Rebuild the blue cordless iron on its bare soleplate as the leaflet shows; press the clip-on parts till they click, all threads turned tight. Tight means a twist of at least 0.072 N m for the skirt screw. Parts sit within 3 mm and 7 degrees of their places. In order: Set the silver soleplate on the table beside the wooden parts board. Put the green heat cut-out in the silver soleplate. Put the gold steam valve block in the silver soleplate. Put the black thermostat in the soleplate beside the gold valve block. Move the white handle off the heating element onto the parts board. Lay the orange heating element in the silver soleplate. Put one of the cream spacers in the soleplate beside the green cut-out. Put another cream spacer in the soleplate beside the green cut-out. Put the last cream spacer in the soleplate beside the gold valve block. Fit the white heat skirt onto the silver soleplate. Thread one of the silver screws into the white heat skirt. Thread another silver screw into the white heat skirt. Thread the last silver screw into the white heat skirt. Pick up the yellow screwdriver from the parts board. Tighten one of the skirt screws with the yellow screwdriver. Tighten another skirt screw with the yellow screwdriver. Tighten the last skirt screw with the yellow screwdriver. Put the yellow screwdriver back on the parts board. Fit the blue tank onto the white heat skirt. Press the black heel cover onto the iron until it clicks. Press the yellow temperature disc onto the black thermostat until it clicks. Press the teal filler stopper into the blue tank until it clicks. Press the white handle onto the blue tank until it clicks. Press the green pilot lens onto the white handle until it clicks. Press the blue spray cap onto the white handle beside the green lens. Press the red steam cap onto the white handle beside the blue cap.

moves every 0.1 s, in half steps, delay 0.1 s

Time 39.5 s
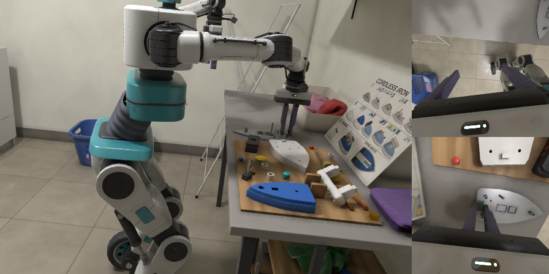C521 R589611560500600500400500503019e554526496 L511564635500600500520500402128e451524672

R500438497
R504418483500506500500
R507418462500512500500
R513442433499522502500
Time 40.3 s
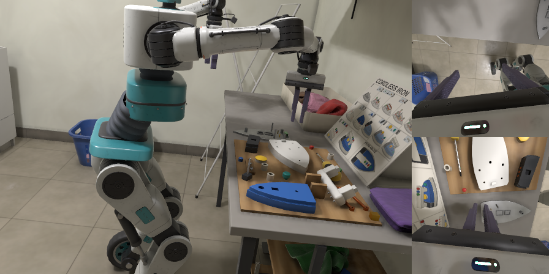C521 R593591543501600500403501523018e555514476 L511564635500600500520500402128e451524672

R520500395499536502500
R518502394499536502500
R518500394499536502500e479496427
R520500395500536500500e479494434
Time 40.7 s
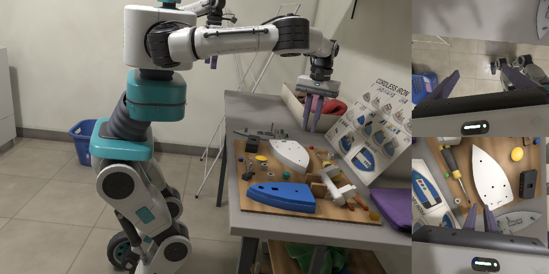C521 R597591517500600500415500552018e553514458 L511564635500600500520500402128e451524672

R522500397500536500500e476498437
R520500395499536502500e475500444
R520500395499536502500
R520500395498536499500
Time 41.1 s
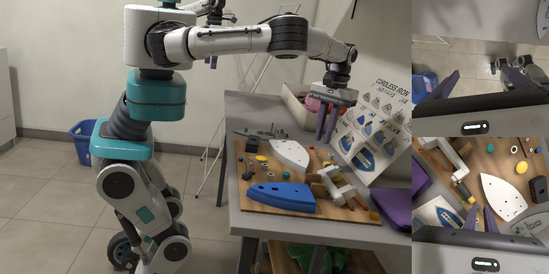C521 R601591497500600500430500571018e547513443 L511564635500600500520500402128e451523672

R520500395498536499500
R520500395500534500500
R520500395500534500500
R520502395499536502500
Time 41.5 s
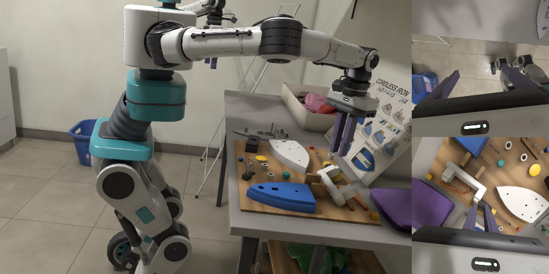C521 R606591474500600500452500588018e542515433 L511564635500600500520500402128e451523672

R520500395497536500500
R520500395498536499500
R520500395498536499500
R520500395500536500500
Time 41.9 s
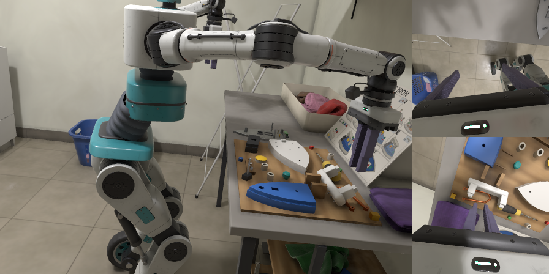C521 R611591448500600500481500598018e538517428 L511564635500600500520500402128e451523672

R519502403500534500500e508504509
R516514429498524499500
R512524456497514497500
R505520481497508500500
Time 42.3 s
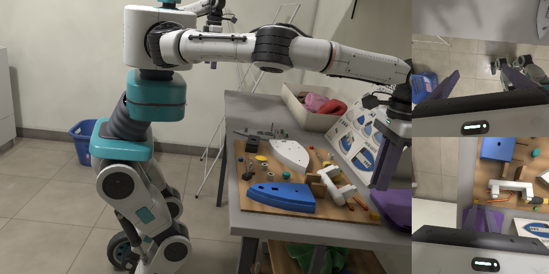C521 R614593427500600501505499600018e540519429 L511564635500600500520500402128e451524672

R502506494
hold
hold
R500526500501496498509
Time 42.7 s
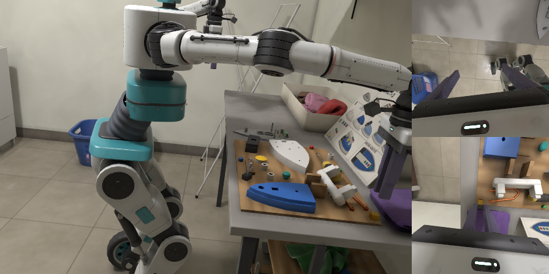C521 R615595425500600500508500600018e541521430 L511564635500600500520500402128e451524672

R500552500
R500560500500498500500
R502554501
R500542500
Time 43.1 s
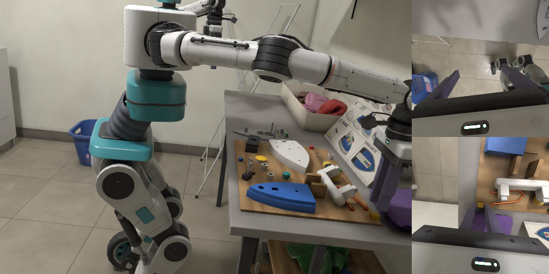C521 R615602425500600500507500600027e541524430 L511564635500600500520500402128e451524672

R500528500
R500512500
hold
hold
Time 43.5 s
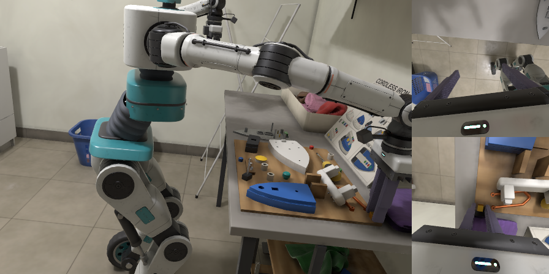C521 R615610425500600500506500600027e542528431 L511564635500600500520500402128e451524672

hold
R500500500500500500472
hold
hold
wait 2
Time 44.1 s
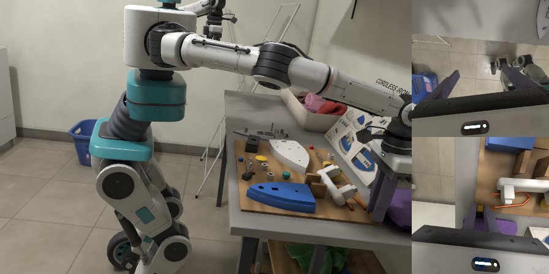C521 R615610425500600500506500600015e541527431 L511564635500600500520500402128e451524672

hold
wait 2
R500472500
R499440502
R496416512
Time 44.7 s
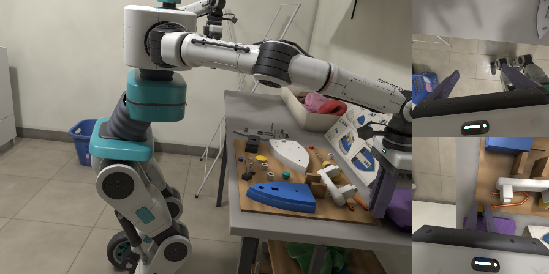C521 R615606425500600500506500600015e541526430 L511564635500600500520500402128e451524672

R489412527
R479436555499498502500
R469466580
R465486595502498501500
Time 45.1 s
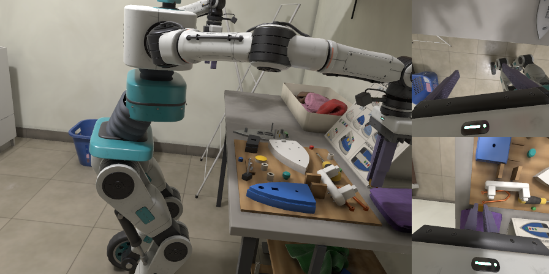C521 R612591434501600499505501600015e537518427 L511564635500600500520500402128e451524672

R464496599502496501500e489482494
R463500601
R463502601502498501500
R464502599
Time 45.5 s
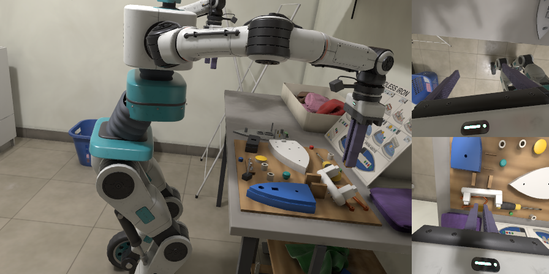C521 R604589455501600499504501600015e535514425 L511564635500600500520500402128e451523672

R464500599502498501500
R464500599502496501500
R462500598e520486529
R463500596e522482536
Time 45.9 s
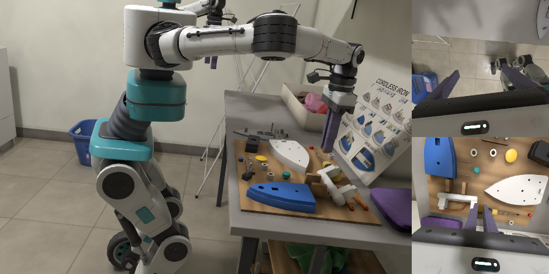C521 R596590477500600499501501600015e538513429 L511564635500600500520500402128e451524672

R464500599502498501500
R464500599
R464500599501498498500
R464500599501496498500
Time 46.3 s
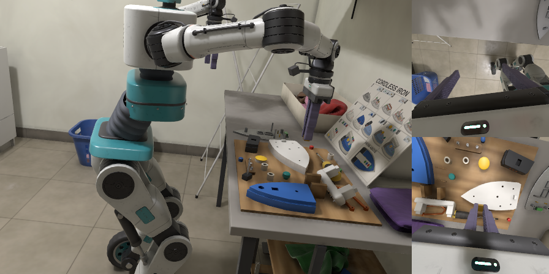C521 R588590499500600499501501600015e543510438 L511564635500600500520500402128e451523672

R463500596
R463500596502498501500e524488566
R464500599502498501500e522488572
R464500599502498501500e519494575
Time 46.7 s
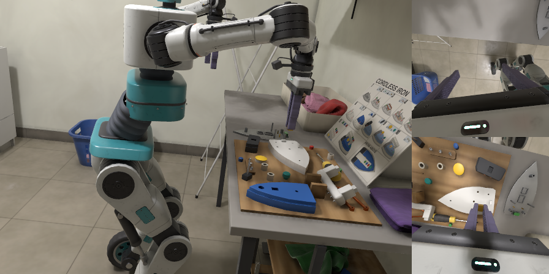C521 R579590521500600500498500600015e549507451 L511564635500600500520500402128e451523672

R462500598e515496577
R465498598501496498500
R465500598
R464500599
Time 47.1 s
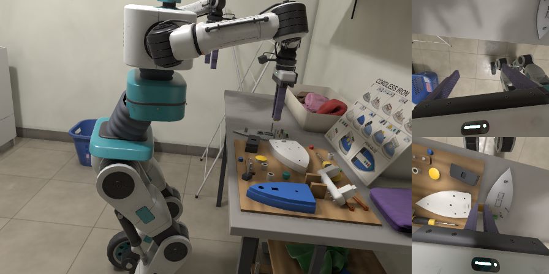C521 R572590542501600500496500600015e553506469 L511564635500600500520500402128e451523672

R464502599502498501500
R464512592
R469524583501498498500
R480538556
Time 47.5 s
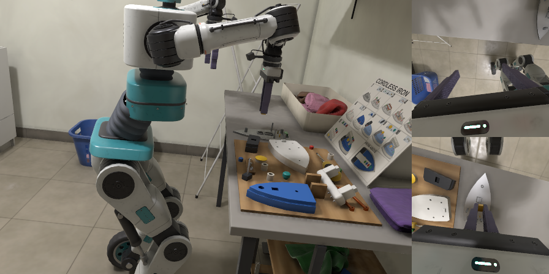C521 R564592563500600499495501600015e553508489 L511564635500600500520500402128e451523672

R491544527
R497530507
R500510500
hold
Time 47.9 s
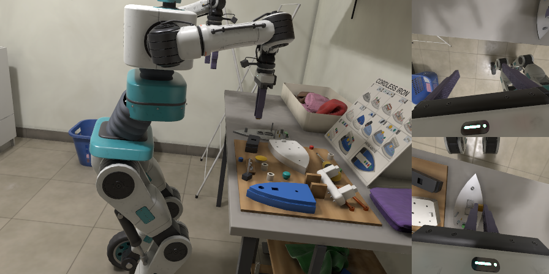C521 R562599569501600500495500600015e552513497 L511564635500600500520500402128e451523672

hold
B500500499
B500500490
B500500475
B500500466
